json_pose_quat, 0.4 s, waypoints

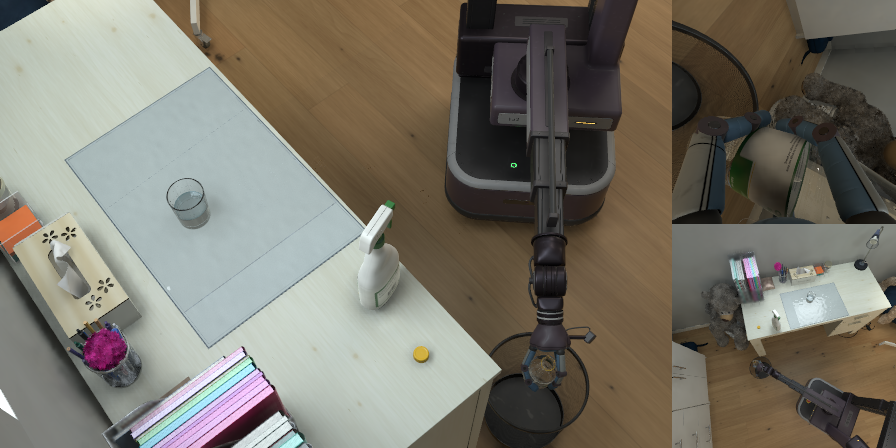R 916 33 416, 81 8 -58, 54 -49 68, 25, tips 0 -25 144, 2 -3 141, -30 16 146. Camera 1561 -230 2296, -48 -13 -87, -12 99 -8
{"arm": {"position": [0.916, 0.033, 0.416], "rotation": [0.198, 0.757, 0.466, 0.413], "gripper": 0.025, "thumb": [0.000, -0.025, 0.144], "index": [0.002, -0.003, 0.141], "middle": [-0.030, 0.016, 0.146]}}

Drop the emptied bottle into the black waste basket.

{"arm": {"position": [0.916, 0.033, 0.410], "rotation": [0.198, 0.758, 0.466, 0.412], "gripper": 0.010, "thumb": [0.000, -0.016, 0.141], "index": [-0.010, -0.004, 0.135], "middle": [-0.005, 0.003, 0.137]}}
